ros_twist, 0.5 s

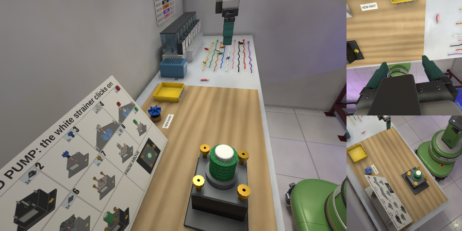R 660 -242 302, 0 0 -100, 0 -100 0, 94. Base. Camera 691 446 494, 23 -74 -63, -97 -21 -10

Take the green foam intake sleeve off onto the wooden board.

twist: {linear: {x: 0.001, y: 0.000, z: -0.064}, angular: {x: 0.00, y: 0.00, z: 0.00}}
gripper: {position: 0.094}
cmd_vel: {linear: {x: -0.001, y: 0.000}, angular: {z: 0.000}}
